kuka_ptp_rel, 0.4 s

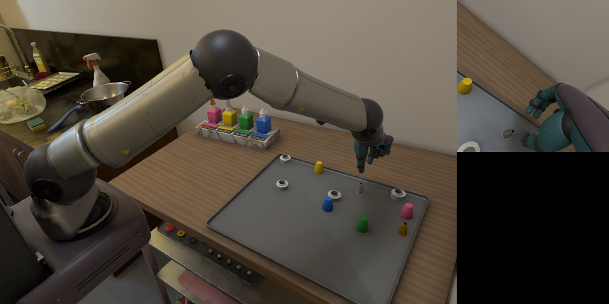R joints 52 63 26 64 12 27 -57, 651 -354 104, 6 0 -100, 100 2 6, 28, tips 15 25 125, 24 69 125, 7 68 125, -10 40 66, -21 39 60. Torso joints 771. Base. Camera -98 -552 627, 63 57 -53, 62 -78 -11

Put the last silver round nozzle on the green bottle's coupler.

PTP_REL {A1 0.30, A2 2.86, A3 0.65, A4 -0.58, A5 -0.26, A6 -1.77, A7 -1.48}
GRIP(28.0)
